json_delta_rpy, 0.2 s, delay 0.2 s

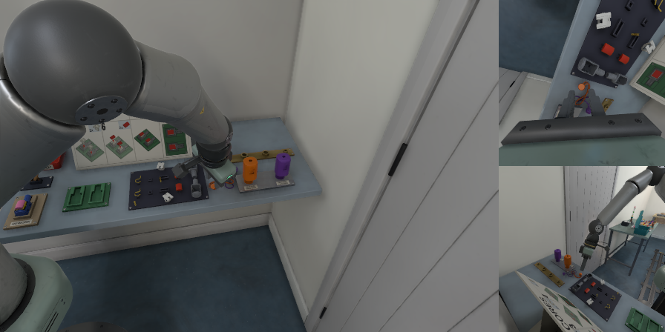R 424 -324 51, 34 8 -94, 61 74 29, 25. Base. Camera -150 -444 617, 75 4 -66, 10 -99 5

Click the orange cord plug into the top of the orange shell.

{"arm": {"position": {"x": 3.4, "y": 0.8, "z": -11.9}, "rotation": {"roll": -0.8, "pitch": 0.2, "yaw": 0.3}}}
